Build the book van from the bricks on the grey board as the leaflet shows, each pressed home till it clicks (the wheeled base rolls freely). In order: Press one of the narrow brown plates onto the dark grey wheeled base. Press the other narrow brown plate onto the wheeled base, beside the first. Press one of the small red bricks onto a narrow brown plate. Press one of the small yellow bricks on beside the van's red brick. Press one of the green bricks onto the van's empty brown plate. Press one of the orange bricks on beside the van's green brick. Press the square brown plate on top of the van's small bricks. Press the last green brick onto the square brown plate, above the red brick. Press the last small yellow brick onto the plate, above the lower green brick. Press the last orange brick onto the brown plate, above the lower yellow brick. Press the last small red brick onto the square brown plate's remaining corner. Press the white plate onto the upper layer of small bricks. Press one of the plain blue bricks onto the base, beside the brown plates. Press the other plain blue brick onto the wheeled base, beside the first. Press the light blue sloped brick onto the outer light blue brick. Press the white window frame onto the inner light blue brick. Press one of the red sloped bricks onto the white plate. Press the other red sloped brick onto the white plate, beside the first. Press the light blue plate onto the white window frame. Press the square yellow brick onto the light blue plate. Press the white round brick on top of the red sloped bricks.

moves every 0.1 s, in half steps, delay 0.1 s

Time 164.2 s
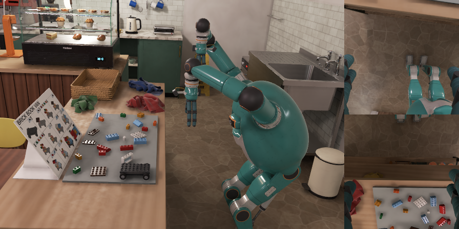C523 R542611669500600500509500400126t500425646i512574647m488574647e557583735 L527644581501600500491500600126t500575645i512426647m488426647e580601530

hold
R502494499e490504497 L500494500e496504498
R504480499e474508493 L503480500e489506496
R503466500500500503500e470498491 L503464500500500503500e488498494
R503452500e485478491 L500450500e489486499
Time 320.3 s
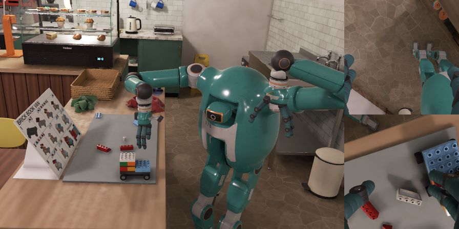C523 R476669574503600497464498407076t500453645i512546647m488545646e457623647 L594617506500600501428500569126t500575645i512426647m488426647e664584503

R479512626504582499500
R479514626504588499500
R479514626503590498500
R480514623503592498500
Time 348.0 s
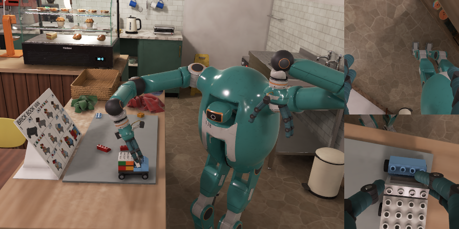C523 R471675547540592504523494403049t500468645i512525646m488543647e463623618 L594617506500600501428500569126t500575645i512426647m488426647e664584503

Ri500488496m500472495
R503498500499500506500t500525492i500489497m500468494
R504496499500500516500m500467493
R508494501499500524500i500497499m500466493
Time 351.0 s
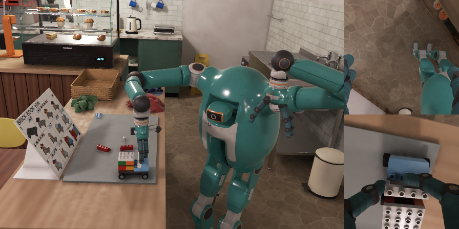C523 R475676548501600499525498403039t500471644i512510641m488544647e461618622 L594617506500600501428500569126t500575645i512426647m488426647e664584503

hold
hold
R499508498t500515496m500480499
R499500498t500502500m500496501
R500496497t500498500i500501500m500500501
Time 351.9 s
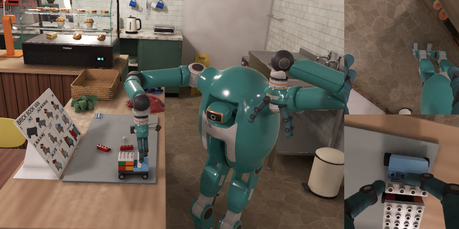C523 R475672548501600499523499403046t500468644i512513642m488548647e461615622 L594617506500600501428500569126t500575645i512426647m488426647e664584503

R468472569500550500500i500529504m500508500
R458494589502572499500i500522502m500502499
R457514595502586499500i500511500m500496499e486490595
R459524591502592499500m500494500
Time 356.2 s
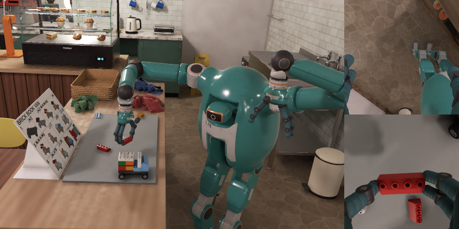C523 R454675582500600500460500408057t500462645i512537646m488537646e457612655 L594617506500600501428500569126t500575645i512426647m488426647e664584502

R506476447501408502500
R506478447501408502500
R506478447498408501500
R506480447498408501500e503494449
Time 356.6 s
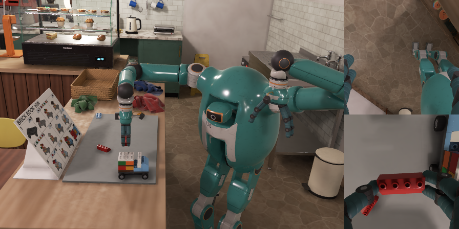C523 R455670570500600500528500404057t500462645i512537646m488537646e456613643 L594617506500600501428500569126t500575645i512426647m488426647e664584502

R507482444498408501500e507492444
R507484441500410500500e509496440
R509486437501410502500
R508490433500410503500
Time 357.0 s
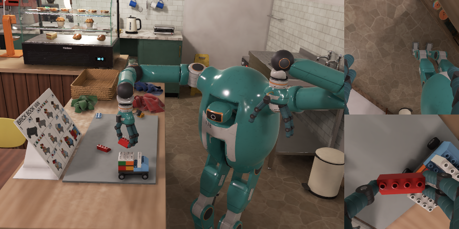C523 R457666558500600500583500444057t500462645i512537646m488537646e458612630 L594617506500600501428500569126t500575645i512426647m488426647e664584502

R507494431498420501500
R509504437498432501500
R507514454498452501500
R502522473500472500500
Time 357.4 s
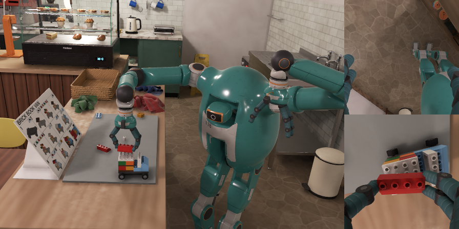C523 R459666543500600500600500498057t500462645i512537646m488537646e463613617 L594617505500600501428500569126t500575645i512426647m488426647e664584503

R501516489501486502500
hold
R500500500498500501500
R498500501
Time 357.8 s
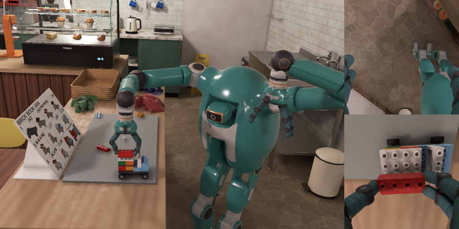C523 R459668541499600500600500507057t500462645i512537646m488537646e463614615 L594617506500600501428500569126t500575645i512426647m488426647e664584503

hold
R501506502503500500500
R501512502506502501500
R500512500504502499500
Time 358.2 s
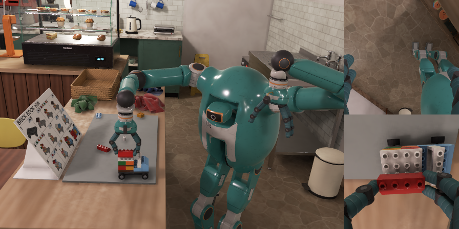C523 R459669541499600501600501507057t500462645i512537646m488537646e464615614 L594617506500600501428500569126t500575645i512426647m488426647e664584503

R500508500
hold
hold
hold
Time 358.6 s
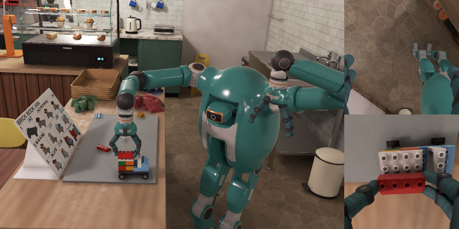C523 R459670541500600502600500506057t500462645i512537646m488537646e464615614 L594617506500600501428500569126t500575645i512426647m488426647e664584503

hold
R502500499501500502500
R503498500
R503500500
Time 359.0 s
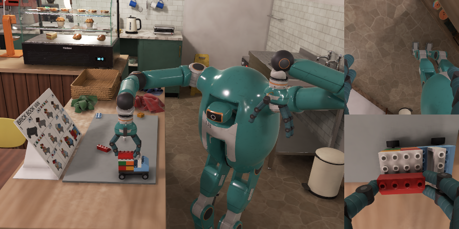C523 R460670541500600503600500506057t500462645i512537646m488537646e464615614 L594617506500600501428500569126t500575645i512426647m488426647e664584502

R500504500
hold
hold
hold
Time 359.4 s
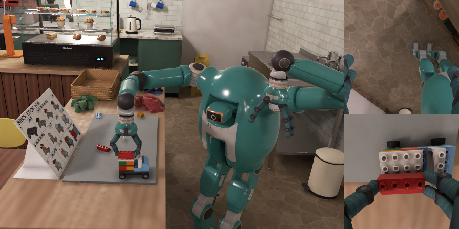C523 R460670541499600503600500506057t500462645i512537646m488537646e464615614 L594617506500600501428500569126t500575645i512426647m488426647e664584503

R502500499
hold
hold
R500504500501500502500
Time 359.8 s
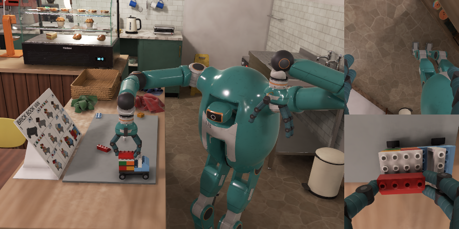C523 R460670541499600503600500506057t500462645i512537646m488537646e464615614 L594617506500600501428500569126t500575645i512426647m488426647e664584502

hold
hold
hold
R500500500
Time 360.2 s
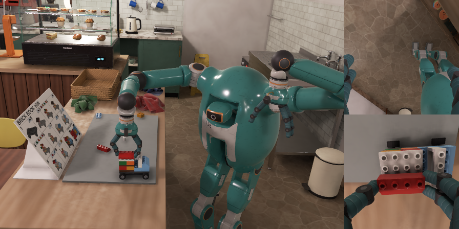C523 R460670541499600503600501506057t500462645i512537646m488537646e464615614 L594617506500600501428500569126t500575645i512426647m488426647e664584503

R503498500
R503502500
R500504500
hold
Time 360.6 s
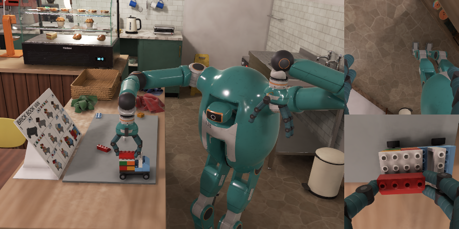C523 R460670541499600503600501506057t500462645i512537646m488537646e464615614 L594617506500600501428500569126t500575645i512426647m488426647e664584503

hold
R500506500503500500500
R500508500
R501518502
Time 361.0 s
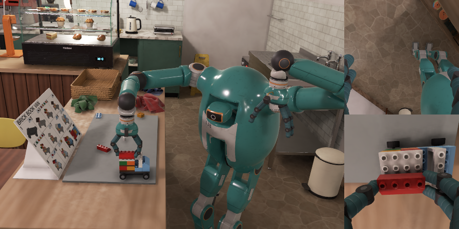C523 R460670541499600504600501506057t500462645i512537646m488537646e464615613 L594617506500600501428500569126t500575645i512426647m488426647e664584503

R501528502500500500500
R500534500e500510500
R498540501
R498542501
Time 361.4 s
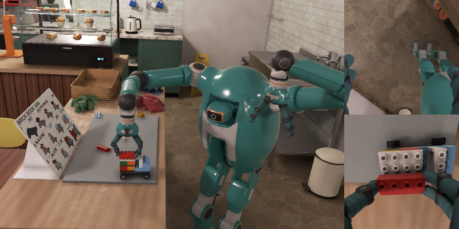C523 R461671541499600503600501506057t500462645i512536646m488536646e464615613 L595617506500600501428500569126t500575645i512426647m488426647e664584503

hold
R498540501
hold
hold
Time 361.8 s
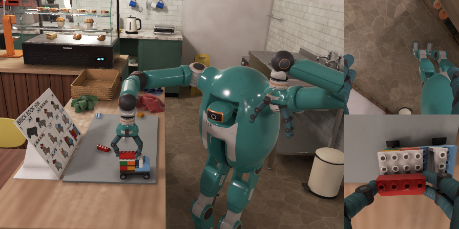C523 R461671541499600503600501506057t500462645i512536646m488536646e464615613 L594617506500600501428500569126t500575645i512426647m488426647e664584502

R498518501
R498500501
R498494501
R498490501
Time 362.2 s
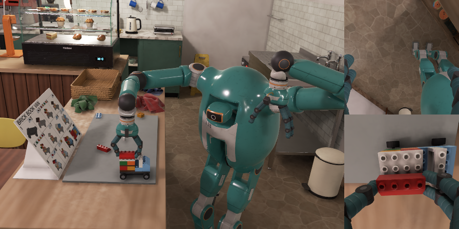C523 R461671541499600504600500506057t500462645i512536646m488536646e464615613 L594617505500600501428500569126t500575645i512426647m488426647e664584502

R501486502
R504486499
hold
hold
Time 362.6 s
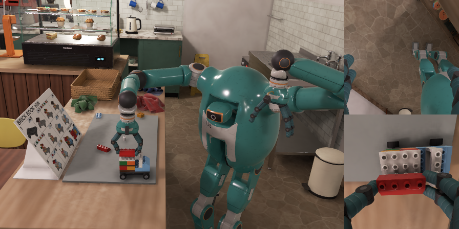C523 R461668541499600504600501506057t500462645i512536646m488537646e464613613 L594617506500600500428500569126t500575645i512426647m488426647e664584503

hold
hold
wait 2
R500504500
R501506502
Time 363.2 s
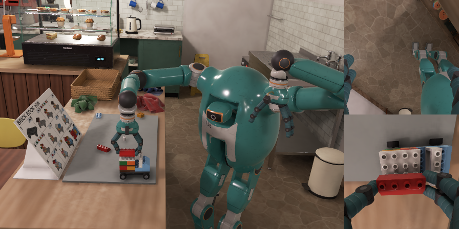C523 R461668541499600504600501506057t500462645i512536646m488537646e464613613 L594617506500600500428500569126t500575645i512426647m488426647e664584503

hold
hold
hold
R499508498
R499516498
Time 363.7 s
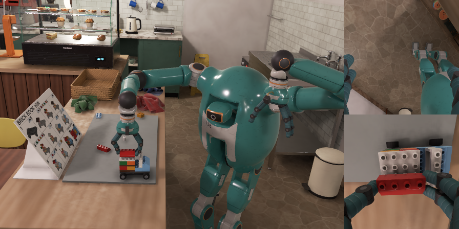C523 R461669541499600504600501506057t500462645i512536646m488537646e464614613 L594617506500600500428500569126t500575645i512426647m488426647e664584503

R500516500
R500512500
R500506500498500501500
hold
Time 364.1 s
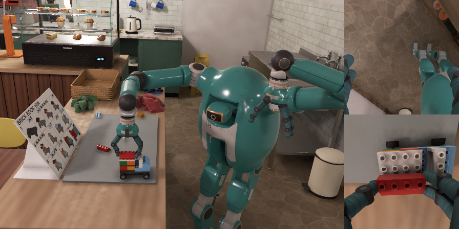C523 R461671541499600504600501506057t500462645i512536646m488537646e464615613 L594617506500600500428500569126t500575645i512426647m488426647e664584503

hold
R498506501
R498510501
R500518500
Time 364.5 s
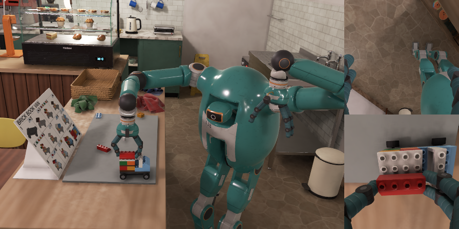C523 R461671541498600503600501506057t500462645i512536646m488537646e464615614 L594617506500600501428500569126t500575645i512426647m488426647e664584503

R500528500
R500534500
R498538501
R498536501
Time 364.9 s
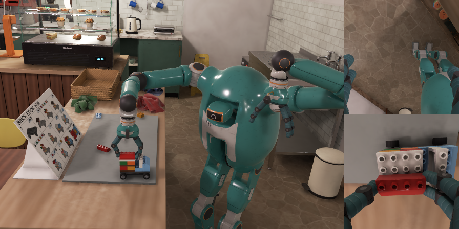C523 R461672541498600503600502506057t500462645i512536646m488536646e464616614 L594617506500600501428500569126t500575645i512426647m488426647e664584503

hold
hold
hold
hold
R498518501t500523495i500483497m500483497
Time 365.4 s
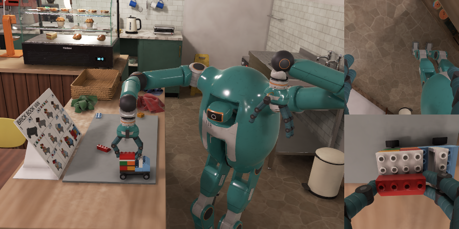C523 R461673541498600503600502506057t500462645i512536646m488536646e464616614 L594617506500600501428500569126t500575645i512426647m488426647e664584502

R498504501t500508499i500494500m500494500
R498500501t500499500i500501500m500501500
R498494501t500498500i500502500m500502500
R500478500t500497500i500503500m500503500
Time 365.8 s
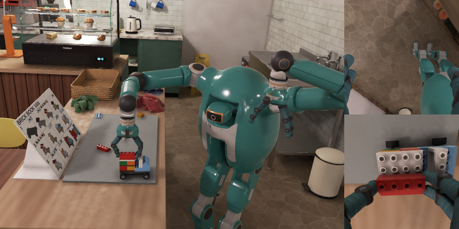C523 R461672541499600504600501506061t500460645i512538646m488538646e464616614 L594617505500600501428500569126t500575645i512426647m488426647e664584502

R498462504t500497500i500503500m500503500
R484458522500506500500t500493500i500507500m500507500e492472522
R469466548502512499500t500495500e483474546
R452488571499518498500
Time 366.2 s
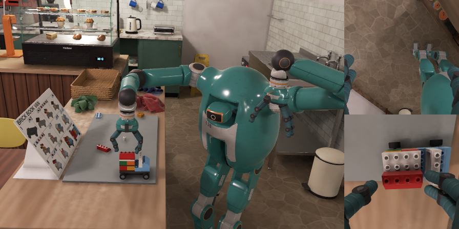C523 R459664545498600503600502503071t500455645i512543646m488543646e462610619 L594617505500600500428500569126t500575645i512426647m488426647e664584503

R443512586499524498500
R439528591499530498500
R441532590499532498500
R441536587499534498500
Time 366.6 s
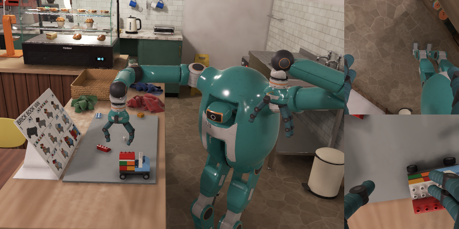C523 R446666564499600502599501484075t500453645i512545646m488545646e457612638 L594617506500600501428500569126t500575645i512426647m488426647e664584503

R443540586499534498500
R443542586497532500500e500502574
R444542584497528500500
R451538574500522500500
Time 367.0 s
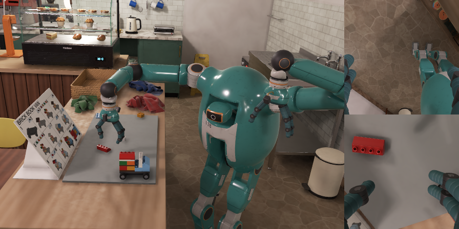C523 R433675583500600500591500460075t500453645i512546646m488545646e457613655 L594617506500600501428500569126t500575645i512426647m488426647e664584503

R460534562500516500500
R471526543500510500500
R481516528
R490508513500502500500
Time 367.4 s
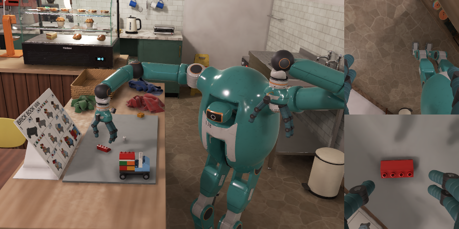C523 R425681595500600500587500450075t500453645i512546646m488545646e458614662 L594617506500600501428500569126t500575645i512426647m488426647e664584503

hold
hold
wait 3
R502500499
hold
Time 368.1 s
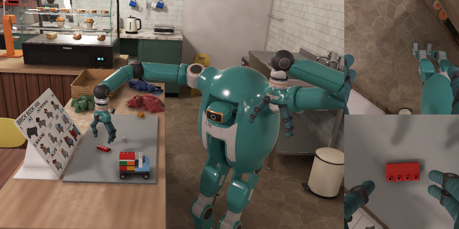C523 R425681596500600500586500449075t500453645i512546646m488545646e458614662 L594617506500600501428500569126t500575645i512426647m488426647e664584503

hold
R500500500
hold
R501504502
R504526502
R505548503
R504550502
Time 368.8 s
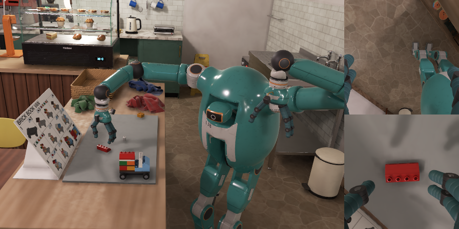C523 R425685596500600500586500450075t500453645i512546646m488545646e458617662 L594617506500600501428500569126t500575645i512426647m488426647e664584503

R501542502
R500530500
R503518500
R500508500
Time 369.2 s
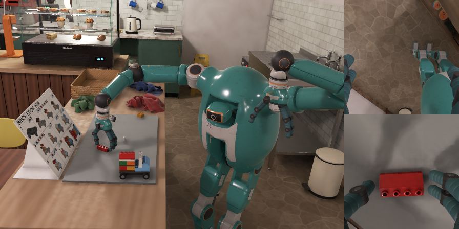C523 R425693596500600500586500450075t500453645i512546646m488545646e458620662 L594617506500600501428500569126t500575645i512426647m488426647e664584503

hold
hold
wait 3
R500498500
hold
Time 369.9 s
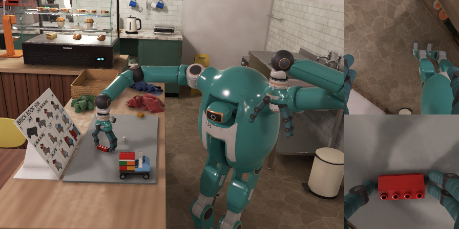C523 R425694596500600500586500449075t500453645i512546646m488545646e458620662 L594617506500600501428500569126t500575645i512426647m488426647e664584503

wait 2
Rt500509500i500491500m500491500
Rt500513500i500487500m500487500
Rt500512500i500488500m500488500
Rt500503500i500488500m500497500
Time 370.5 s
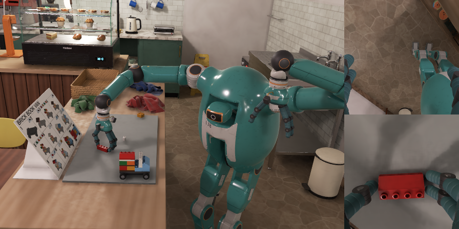C523 R425694596500600500586500449062t500460645i512539646m488539646e458620662 L594617506500600501428500569126t500575645i512426647m488426647e664584503

Rt500506500i500497500m500496500
Rt500517497i500490498m500487498
Rt500528493i500482496m500479496
Rt500530491i500479495m500477495
R500494500t500530491i500479495m500475494
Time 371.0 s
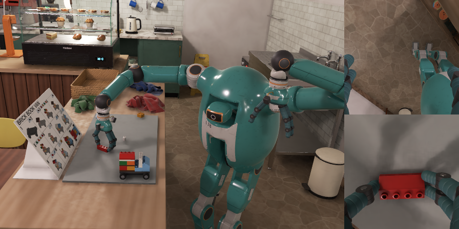C523 R425693597500600500586500450055t500463645i512533646m488537646e458620662 L594617506500600501428500569126t500575645i512426647m488426647e664584503

R500484497i500481496m500474494
R509470485500496500500
R524460469500490500500e496480485
R540454448500484500500e496480472
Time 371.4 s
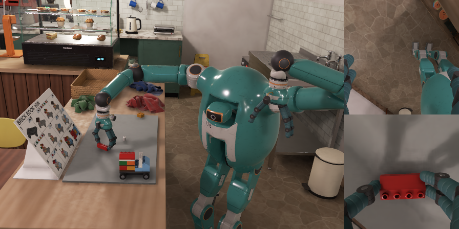C523 R427689594500600500587500452055t500464645i512533646m488538647e457617660 L594617506500600501428500569126t500575645i512426647m488426647e664584502

R554448430501476502500
R563446418501466502500
R569452410500460500500
R571450406499458498500
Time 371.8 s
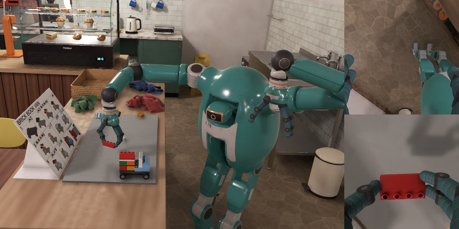C523 R439678578500600500596500471055t500464645i512533646m488538647e456615648 L594617506500600501428500569126t500575645i512426647m488426647e664584503

R571450406500458500500
R566456413500464500500e509484417
R559464423500474500500e512482425
R546472441500482500500
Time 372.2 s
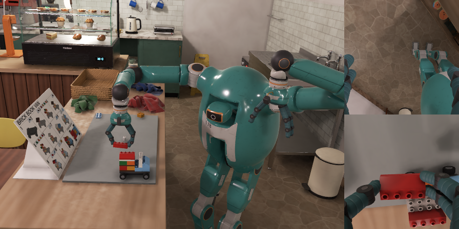C523 R454667558500600500600500500055t500464645i512533646m488538647e458612630 L594617505500600501428500569126t500575645i512426647m488426647e664584502

R529480459500490500500
R517490476
hold
hold
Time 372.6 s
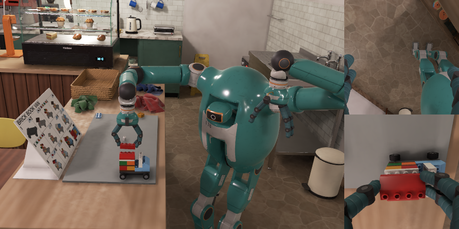C523 R460664550500600501600500507055t500464645i512533646m488538647e460611624 L594617506500600501428500569126t500575645i512426647m488426647e664584503

hold
hold
R497514500503498498500
R495526497506496495500
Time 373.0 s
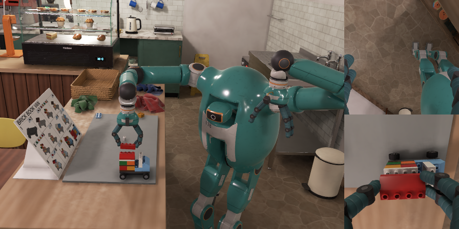C523 R460664550500600501600500507055t500464645i512533646m488538647e460612624 L594617506500600501428500569126t500575645i512426647m488426647e664584503

R495528497
R499522498
R500516500500500500500
R502510499
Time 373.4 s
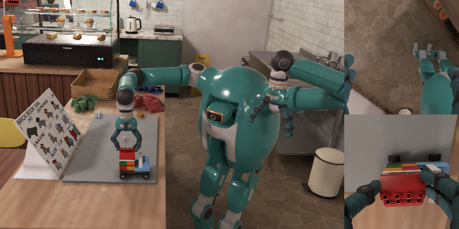C523 R460669550502600503600497508055t500464645i512533646m488538647e461614622 L594617505500600501428500569126t500575645i512426647m488426647e664584503

R500506500
hold
R500502500
hold
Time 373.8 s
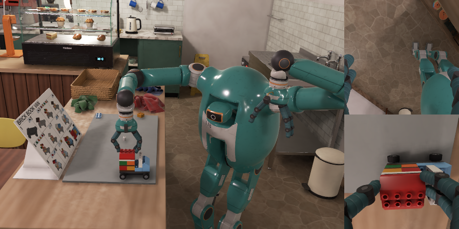C523 R460670550502600503600497508055t500464645i512533646m488538647e461615622 L594617506500600501428500569126t500575645i512426647m488426647e664584503

hold
R500504500503500500500
R499506498506500501500
R499514498
R500524500
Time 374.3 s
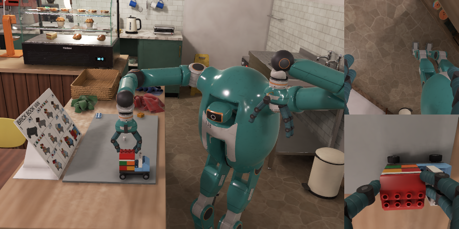C523 R459671550502600506600497508055t500464645i512533646m488538646e461615621 L594617506500600501428500569126t500575645i512426647m488426647e664584503

R500530500
R500532500
R500532500i500479495m500475495
hold
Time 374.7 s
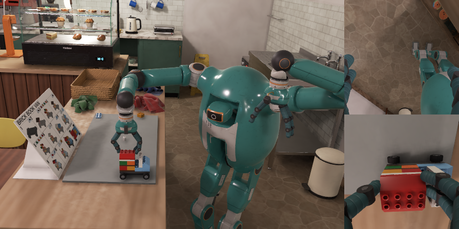C523 R460671550503600505600497509055t500464644i512534645m488538646e461615621 L594617506500600501428500569126t500575645i512426647m488426647e664584503

hold
hold
hold
R497516500t500522495i500484498m500480497
